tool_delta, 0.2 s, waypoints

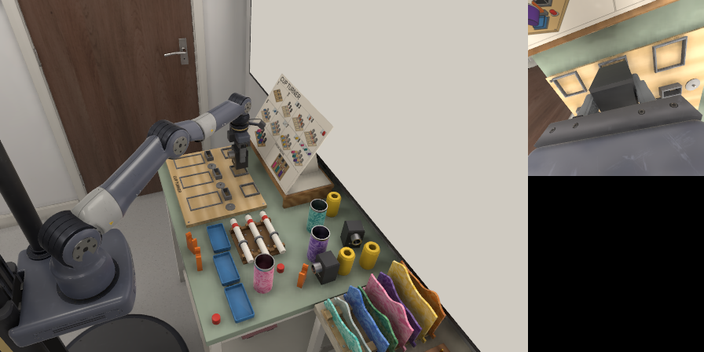R -56 876 1157, 1 100 -1, 37 -1 -93, 56. Base. Camera 977, 3 65 76, 100 -5 0

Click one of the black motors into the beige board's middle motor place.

R500500510500500500490 B500500500
